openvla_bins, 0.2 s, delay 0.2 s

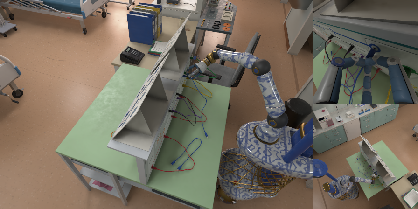R 221 -195 1388, -77 62 15, 6 -15 99, 0, tips 0 -7 133, 8 1 131, -2 7 135. Base. Camera 1185, 0 -66 -75

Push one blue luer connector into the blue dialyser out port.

126 127 128 130 128 137 13 128 128 128 128 128 128 128 128 128 128 128 128
